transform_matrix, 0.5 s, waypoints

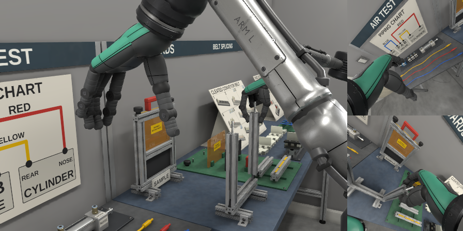R 407 -142 240, 1 1 -100, 100 -1 1, 20, tips 15 27 125, 23 62 125, 6 63 126, -10 42 56, -22 42 51. L 381 459 359, 0 0 -100, -100 0 0, 96, tips 15 12 123, 21 -106 124, 4 -106 125, -13 -107 122, -28 -104 102. Base. Camera 105 806 465, 51 -83 -21, -85 -52 -2
right matrix: 0.015 1.000 0.010 0.407 1.000 -0.015 0.006 -0.142 0.006 0.009 -1.000 0.240; gripper: 0.020; thumb: 0.015 0.027 0.125; index: 0.023 0.062 0.125; middle: 0.006 0.063 0.126; ring: -0.010 0.042 0.056; little: -0.022 0.042 0.051
left matrix: -0.001 -1.000 -0.002 0.381 -1.000 0.001 -0.001 0.459 0.001 0.002 -1.000 0.359; gripper: 0.096; thumb: 0.015 0.012 0.123; index: 0.021 -0.106 0.124; middle: 0.004 -0.106 0.125; ring: -0.013 -0.107 0.122; little: -0.028 -0.104 0.102
base: 0.000 0.000 0.000

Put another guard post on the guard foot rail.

right matrix: 0.013 1.000 0.010 0.406 1.000 -0.013 0.006 -0.141 0.006 0.010 -1.000 0.219; gripper: 0.005; thumb: 0.016 0.042 0.121; index: 0.022 0.055 0.123; middle: 0.005 0.055 0.123; little: -0.021 0.042 0.051
left matrix: -0.001 -1.000 -0.002 0.381 -1.000 0.001 -0.001 0.460 0.001 0.002 -1.000 0.359
